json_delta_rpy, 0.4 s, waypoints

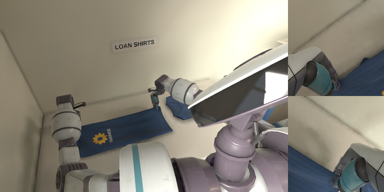R 852 -6 64, -33 -7 -94, 92 19 -34, 0, tips 21 50 152, 26 69 154, 5 68 153. L 735 555 63, -34 -7 -94, -92 -18 35, 0, tips 20 -53 151, 25 -71 154, 5 -67 153. Base. Camera -130 212 959, 78 -10 -62, -13 -99 -1

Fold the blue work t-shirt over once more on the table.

{"right": {"position": {"x": -3.7, "y": -1.1, "z": 0.1}, "thumb": {"thumb_x": 4.8, "thumb_y": 32.9, "thumb_z": -16.0}, "index": {"index_x": 2.4, "index_y": -23.5, "index_z": -10.2}, "middle": {"middle_x": 1.3, "middle_y": -9.8, "middle_z": -5.0}}, "left": {"position": {"x": -3.9, "y": -1.1, "z": 0.1}, "thumb": {"thumb_x": 5.9, "thumb_y": -31.1, "thumb_z": -15.3}, "index": {"index_x": 3.5, "index_y": 24.2, "index_z": -10.7}, "middle": {"middle_x": 1.7, "middle_y": 9.5, "middle_z": -4.4}}, "base": {"forward": 2.1, "left": 0.1, "turn_left": 0.0}}
